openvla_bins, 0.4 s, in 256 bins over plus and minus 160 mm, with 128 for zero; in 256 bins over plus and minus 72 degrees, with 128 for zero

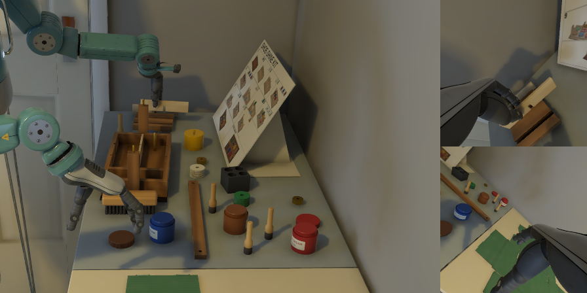R -211 142 1196, -5 91 41, 100 1 9, 96, tips 15 -12 123, 24 105 124, 6 106 125. L -198 -137 2012, -5 91 42, 0 42 -91, 1, tips 15 -40 125, 24 -56 126, 6 -56 126. Base. Camera 800, 5 -91 -41

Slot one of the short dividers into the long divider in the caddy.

128 128 128 128 128 128 255 128 128 128 128 128 128 128 128 128 176 137 75 129 127 128 0 128 128 128 128 128 128 128 128 128 128 128 128
